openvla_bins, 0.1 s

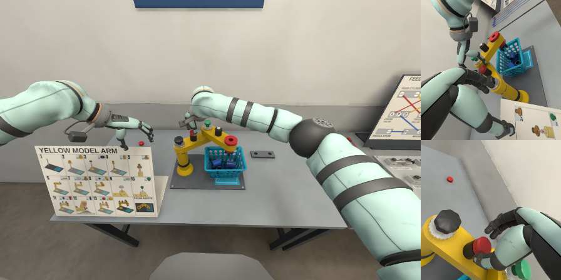R -77 -40 593, -1 72 70, -48 -62 63, 35, tips 13 16 104, 20 63 105, 6 63 105. L -235 9 458, 0 71 70, -83 38 -40, 64, tips 13 -1 104, 20 -78 106, 5 -78 106. Base. Head 2 40. Camera 632, 0 -72 -70

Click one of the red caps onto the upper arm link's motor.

128 127 127 128 128 128 111 128 128 128 128 128 128 128 128 128 128 128 128 128 128 128 204 128 128 128 128 128 128 128 128 128 128 128 128 128 128
